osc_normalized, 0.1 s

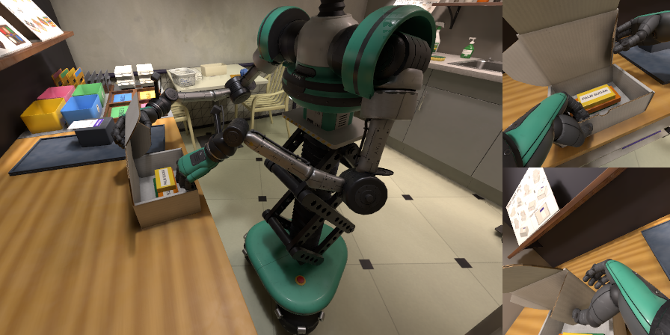R 586 -137 976, 19 93 -32, 98 -20 0, 54, tips 15 10 124, 21 79 125, 4 78 125, -13 78 122, -27 80 110. L 457 5 883, -1 -42 -91, -100 6 -2, 0, tips 16 -43 122, 19 -55 124, 5 -56 124, -13 -56 122, -28 -56 109. Base. Camera 545 564 1291, -37 -74 -57, -90 44 0

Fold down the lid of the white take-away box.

[0.005, 0.016, 0.002, 0.000, 0.000, 0.000, 0.52, 0.002, 0.055, -0.009, 0.000, -0.030, -0.006, 0.000, -0.019, -0.003, 0.000, -0.008, 0.000, 0.000, -0.007, 0.000, 0.000, 0.000, 0.000, 0.000, 0.000, 0.000, 1.00, 0.000, 0.000, 0.000, 0.000, 0.000, 0.000, 0.000, 0.000, 0.000, 0.000, 0.000, 0.000, 0.000, 0.000, 0.000, 0.000, 0.000, 0.000]
